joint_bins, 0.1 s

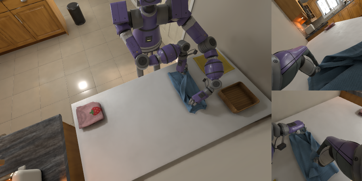R joints 79 -14 -88 94 41 -102 158, 326 241 958, -2 55 -84, 63 -64 -43, 0, tips 13 41 123, 16 56 124, 7 45 63, -11 43 56. L joints 62 43 -57 54 -55 56 88, 540 239 840, 13 -28 -95, -37 88 -31, 0, tips 16 -41 123, 17 -56 125, 7 -45 63, -10 -43 56. Torso joints 493. Base. Camera 888 -149 1833, -47 -2 -88, 13 99 -9

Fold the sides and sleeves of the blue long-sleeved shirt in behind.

126 128 126 127 129 130 134 0 128 128 128 128 128 128 128 128 128 128 128 128 128 128 128 128 128 128 128 0 128 128 128 128 128 128 128 128 128 128 128 128 128 128 128 128
